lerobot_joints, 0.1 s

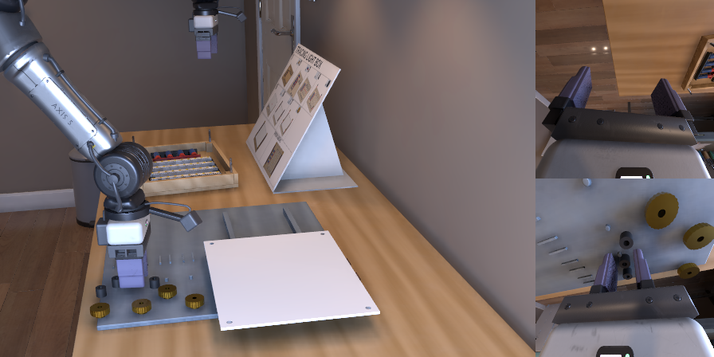R joints 4 68 -52 70 79 -39 -10, 272 -612 27, 0 0 -100, 13 -99 0, 28. L joints 71 91 -121 135 51 -57 56, 223 405 230, 0 0 -100, 0 -100 0, 94. Torso joints 641. Base. Camera 595 -1625 521, -10 95 -31, 100 9 -3
{"right_j1.pos": 4.4, "right_j2.pos": 67.6, "right_j3.pos": -52.4, "right_j4.pos": 70.1, "right_j5.pos": 78.9, "right_j6.pos": -39.4, "right_j7.pos": -10.5, "right_grip.pos": 29, "left_j1.pos": 71.3, "left_j2.pos": 90.7, "left_j3.pos": -120.8, "left_j4.pos": 134.7, "left_j5.pos": 50.6, "left_j6.pos": -57.3, "left_j7.pos": 56.3, "left_grip.pos": 100, "t1.pos": 640.7, "forward.pos": 0.0, "left.pos": 0.0, "turn_left.pos": 0.0}

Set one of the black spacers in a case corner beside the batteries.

{"right_j1.pos": 4.2, "right_j2.pos": 67.8, "right_j3.pos": -52.4, "right_j4.pos": 70.3, "right_j5.pos": 78.5, "right_j6.pos": -38.9, "right_j7.pos": -10.1, "right_grip.pos": 0, "left_j1.pos": 71.3, "left_j2.pos": 90.7, "left_j3.pos": -120.8, "left_j4.pos": 134.7, "left_j5.pos": 50.6, "left_j6.pos": -57.3, "left_j7.pos": 56.3, "left_grip.pos": 100, "t1.pos": 640.6, "forward.pos": 0.0, "left.pos": 0.1, "turn_left.pos": 0.0}
